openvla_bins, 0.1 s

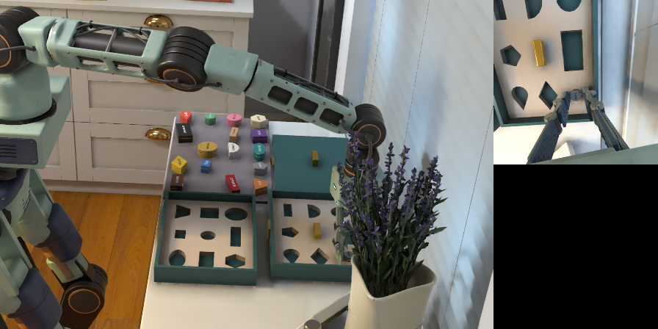R 208 170 1641, -5 86 51, 98 -6 19, 28. Base. Camera 1015, 5 -86 -51

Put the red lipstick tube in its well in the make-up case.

128 122 124 128 128 128 52 128 128 128
